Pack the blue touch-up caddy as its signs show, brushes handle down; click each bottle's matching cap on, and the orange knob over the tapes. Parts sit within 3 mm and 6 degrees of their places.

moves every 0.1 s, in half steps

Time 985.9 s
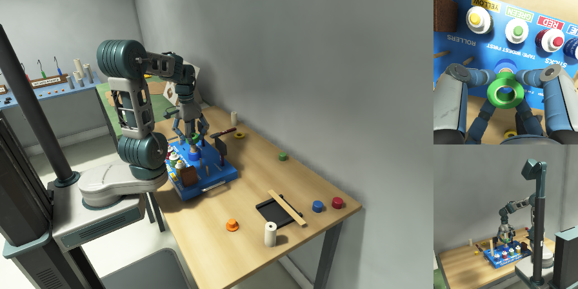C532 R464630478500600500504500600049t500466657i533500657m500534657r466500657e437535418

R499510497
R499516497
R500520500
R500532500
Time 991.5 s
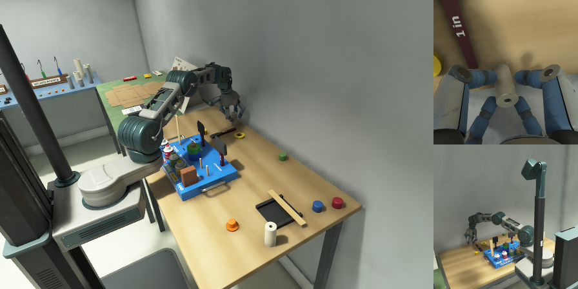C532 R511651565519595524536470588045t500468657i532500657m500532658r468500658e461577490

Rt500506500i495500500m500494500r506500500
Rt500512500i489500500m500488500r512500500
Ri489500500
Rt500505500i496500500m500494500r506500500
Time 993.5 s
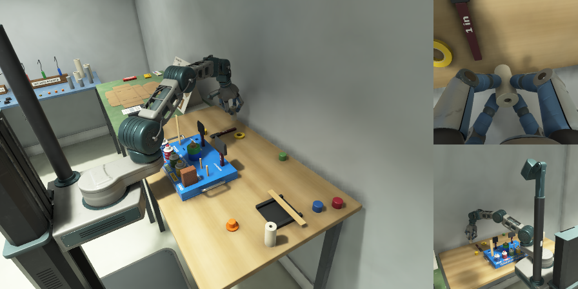C532 R510641562519595524536470588028t500477658i523500657m500524658r477500658e460572487

R479466421i485500493m500482492
R476462409t500513494m500481491r518500491
R474462404i484500492m500480491r519500491
R473460401497500501500
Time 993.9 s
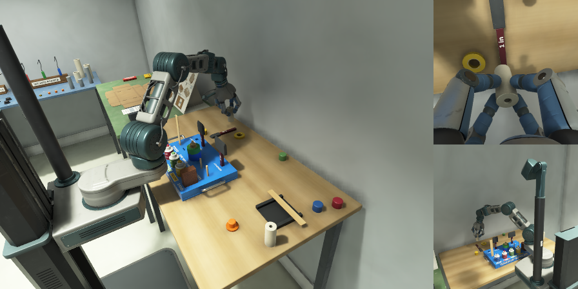C532 R506634546519595525536470588028t500477658i522500657m500524658r477500658e457556469

R472460403
R471460405497502503500
R474460404
R474460404
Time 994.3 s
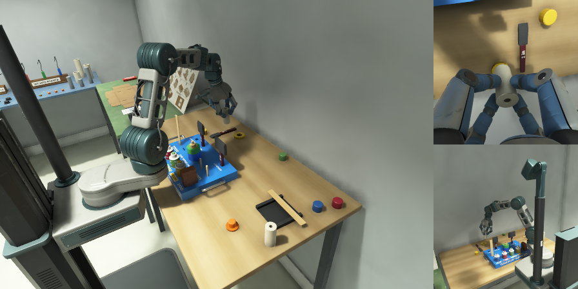C532 R500625522519595524537471588028t500477658i522500657m500524658r477500658e452544450

R474462404
R474462404
R474460404
R474460404
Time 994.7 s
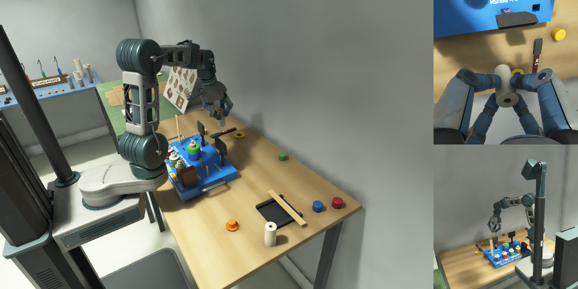C532 R494617502519595524537470588028t500477658i522500657m500524658r477500658e444537430

R474460404497502503500
R474460404
R474460404
R474460404
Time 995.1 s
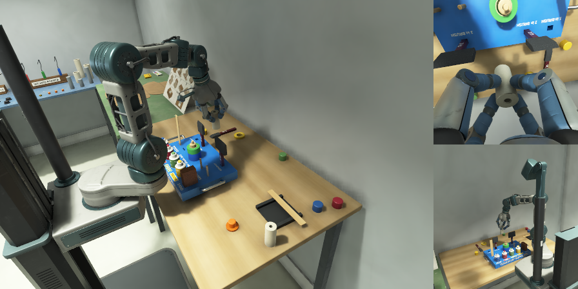C532 R489610484519595523538471588028t500477658i522500657m500524658r477500658e436535411

R474460404497500501500e458504415
R472464403
R473476399
R473496401
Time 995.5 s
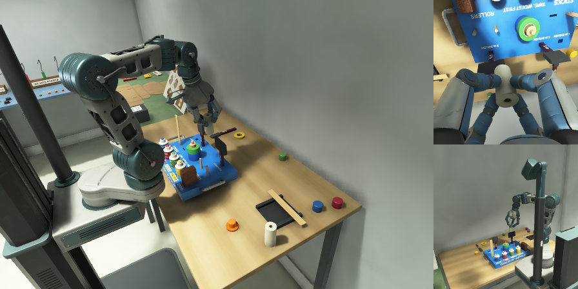C532 R484603463519596522538472588028t500477658i522500657m500524658r477500658e425537393

R475528411497500503500
R480556424
R487578449i484499493m500481491r519499491
R491588470i484499493r519499491e498496488
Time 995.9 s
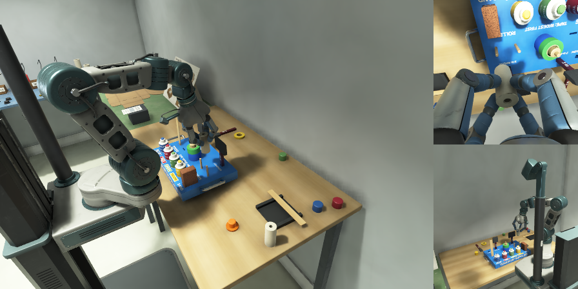C532 R479616446518596521538473588028t500477658i522500657m500524658r477500658e417539383

R496578485i484499493r519499491e516490498
R499558493i484499492r519499491e519488502
R498530499i484499492r519499491
R499510502i484499492r519499491
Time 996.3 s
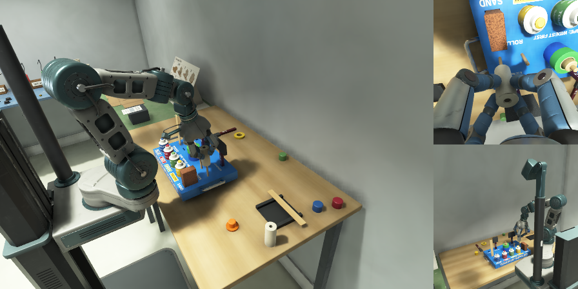C532 R479626445518596521538474588028t500477658i522500657m500524658r477500658e420537383

Ri484499492r519499491
Ri484499492r519499491
Ri484498492r519498491
Ri484498492r519498491
R501502498i484498492r519498491
R501504498i484498492r519498491
R501508498i484498492r519498490
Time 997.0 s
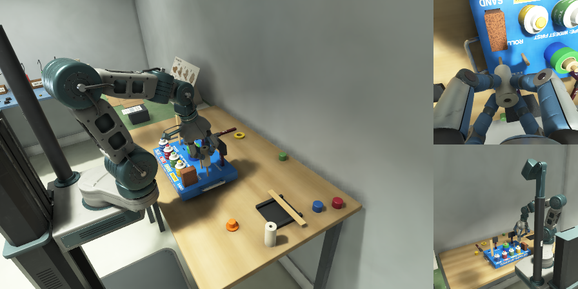C532 R479627445518596521538473588028t500477658i522500657m500524658r477500658e420537383

R500512500i484498492r519498490e511494500
R500520500i484498492r519498491e514492502
R500528500i484498492r519498491e517492507
R500538500i484498492r519498491e519494512
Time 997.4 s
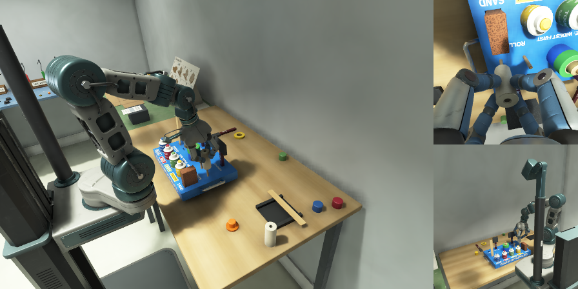C532 R479631445518596521538474588028t500477658i522500657m500524658r477500658e423536384

R500546500i484498492r519498491e523494518
R498546499i484498492r519498491e523496518
R498536499i484498492r519498491
R500522500i484498492r519498491
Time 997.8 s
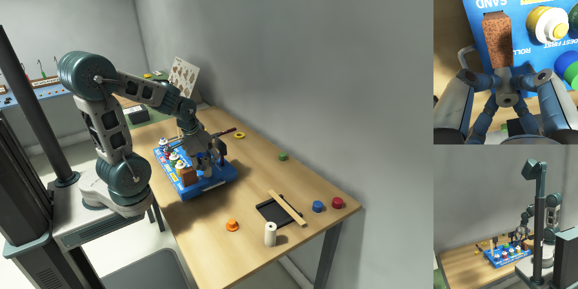C532 R479640445518596521538474588028t500477658i522500657m500524658r477500658e427535388

R500510500i484498492m499481491r519498491
Ri484498492m499481491r519498491
Rt500513494i484498493m499481491r519498491
Ri484498493m499481491r519498491
Rt500507497i492499497m500490496r510499496
Rt500500501i500500499m500499500r499500500
Rt500498500i502500500m500502500r498500500
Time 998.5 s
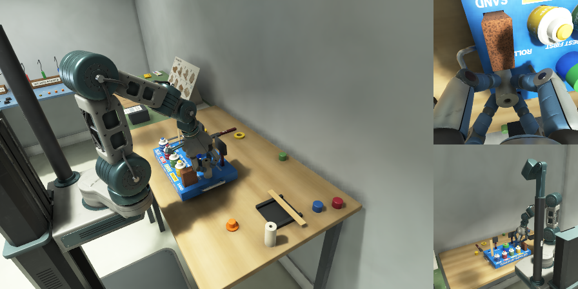C532 R479641445518596521538473588030t500476658i523500657m500525658r476500658e428535389

Rt500496500i504500500m500504500r496500500
Rt500492499i508500500m500507499r493500499
hold
Rt500496500i504500501m500503500r496500500
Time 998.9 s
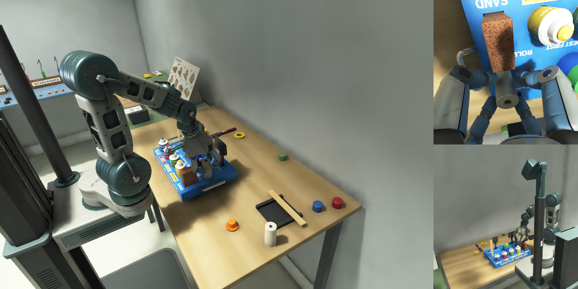C532 R479641445518596521538473588042t500469657i530500657m500531658r470500657e428535389

hold
R500484500
R500456500
R502428505
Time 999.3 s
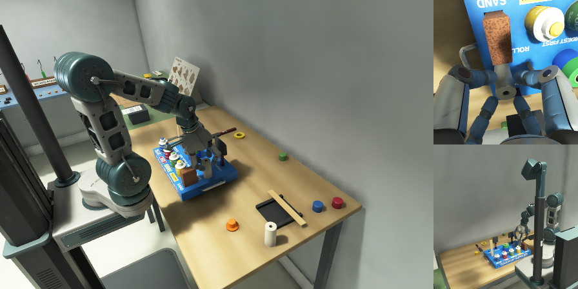C532 R479637445518596521538473588044t500468658i531500658m500532658r468500658e426535386

R504410517
R510418543497498503500
R517442572494498504500
R524468597491498505500
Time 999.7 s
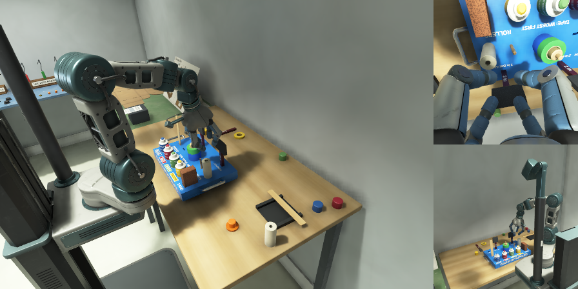C532 R481620456516597519538476589044t500468658i531500658m500532658r468500658e426535387

R523484608491496505500
R523496610494496504500
R523502608494496504500
R523504608494496504500
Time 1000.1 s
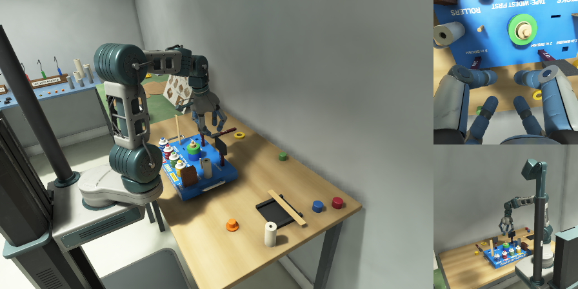C532 R486619478512598513536483592044t500468658i531500658m500532658r468500658e439536408

R523506608494496504500
R522506605494496504500e545526602
R522506605494496504500e544534601
R522506605494496504500
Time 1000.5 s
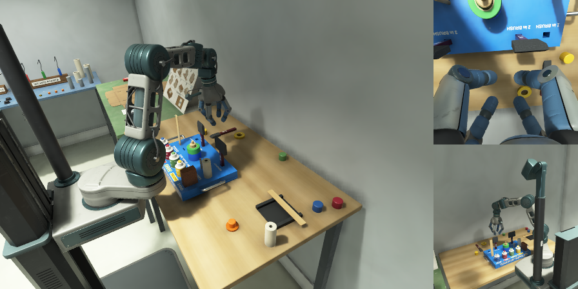C532 R491620501508599508534490593044t500468658i531500658m500532658r468500658e449541431

R523506608496496505500
R523508608496496505500
R524512606497496503500
R523524603495496502500
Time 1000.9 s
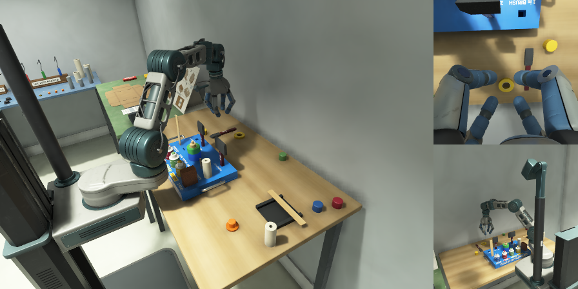C532 R495622521504600505532494595044t500468658i531500658m500532658r468500658e457551455

R521540598495496502500
R519558588497496503500
R517574572498498504500
R514588554499498502500
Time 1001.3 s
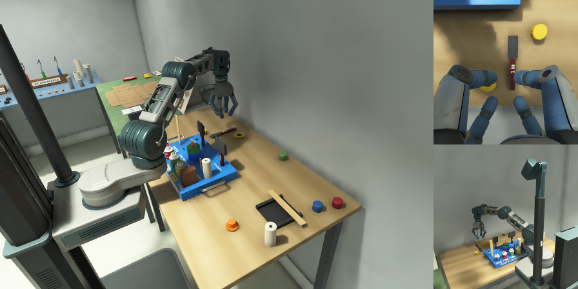C532 R499636541500600500529500596044t500468658i531500658m500532658r468500658e461566477

R510596537
R505590524501500498500
R504574511501500498500
R503550503
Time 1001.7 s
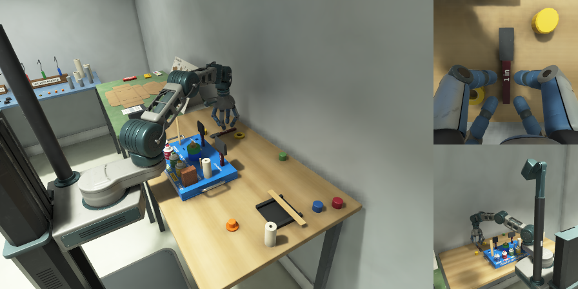C532 R500653545500600499529501596044t500468658i531500658m500532658r468500658e463576484

R500522500
hold
R500498500
hold
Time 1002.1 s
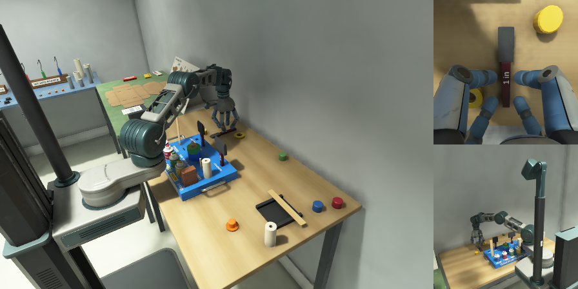C532 R500655545500600500529500596044t500468658i531500658m500532658r468500658e463577484

R503510499
R502526501499500502500
R501536503
R501534503e506526502
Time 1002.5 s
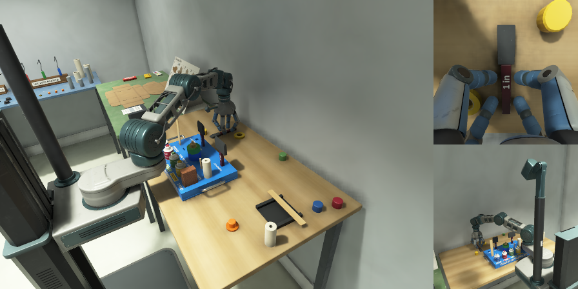C532 R500660545499600499529501596044t500468658i531500658m500532658r468500658e464579485

R502522501e503518497
Re501504498
hold
hold
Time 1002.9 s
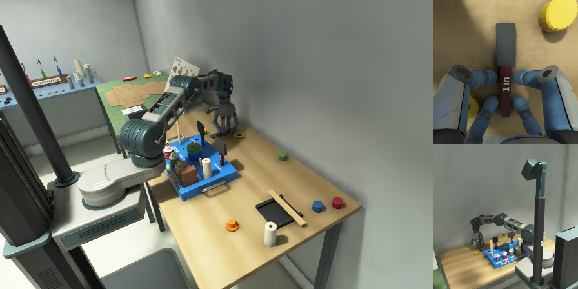C532 R500662546500600500529500596044t500468658i531500658m500531658r469500658e464581485

Rt500512500i488500500m500488500r512500500
hold
Rt500513500i487500500m500487500r513500500
R498506499t500503498i495500497m500495497r505500497
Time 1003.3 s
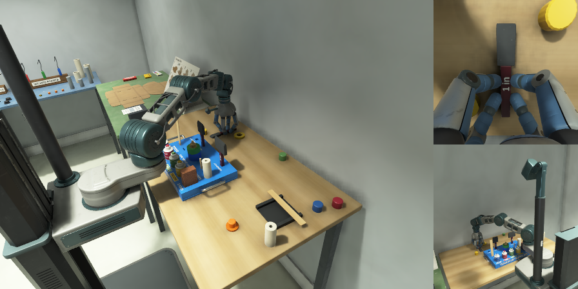C532 R500662546500600500529500596025t500478659i523500659m500523659r478500659e464581485

Rt500508494i486500492m500487492r513500492
Rt500514491i477500486m500478487r521500487
R499496497i477500487m500477487r522500488
R501478498
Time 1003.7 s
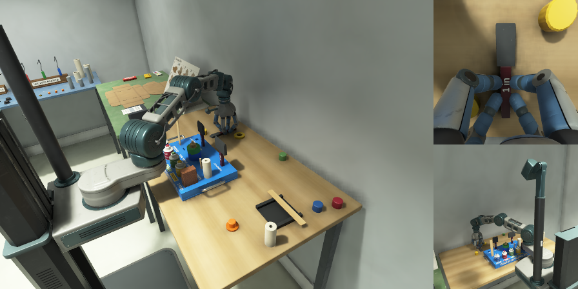C532 R500662545499600500529500596022t500480656i521500657m500521656r480500656e464581485

R500456500m500479489r520500489
R500442500
R500450500
R500474500
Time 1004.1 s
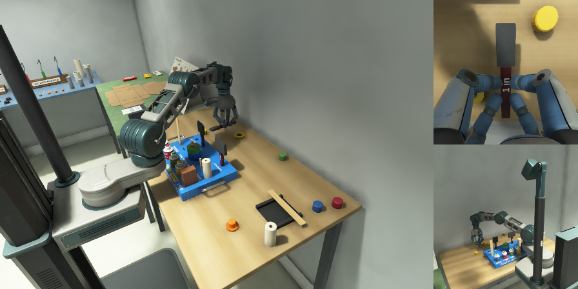C532 R500652545500600500529500596022t500480656i521500657m500521656r480500656e463577484

hold
hold
R472500510500506500500
R440500522500514500500
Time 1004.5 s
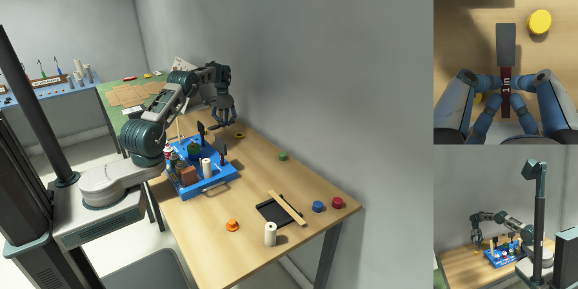C532 R496652547499600500532500595022t500480656i521500657m500521656r480500656e462576485

R413500535501518498500
R403500539501522498500
R401506538500522500500e452488516
R406512536500520500500e456500516
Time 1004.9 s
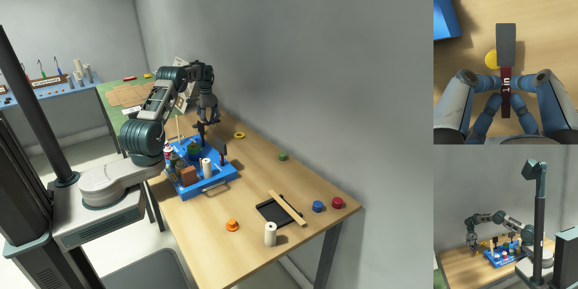C532 R476652555501600500546500589022t500480656i521500657m500521656r480500656e453572488

R431524525500516500500
R456532516500510500500
R482536507
R495534502
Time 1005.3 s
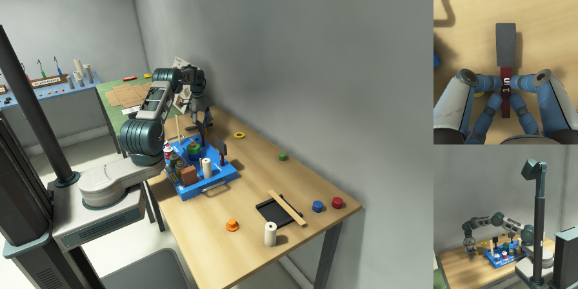C532 R468659558501600500551500586022t500480656i521500657m500521656r480500656e448574491

R500528500
R500520500
R500510500
hold
